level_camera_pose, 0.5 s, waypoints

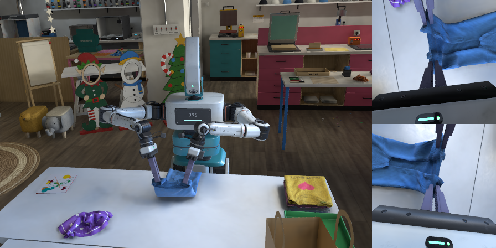R -170 822 1445, 24 92 -31, -15 -28 -95, 8. L -35 822 1422, -32 92 -22, 16 28 95, 6. Base. Camera 1725, -1 35 94, 100 4 0
R458706611524592469485472405008 L491705606468592478516528595006 B500500500

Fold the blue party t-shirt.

R460698626523589460486462408007 L493697620466589469515537592007
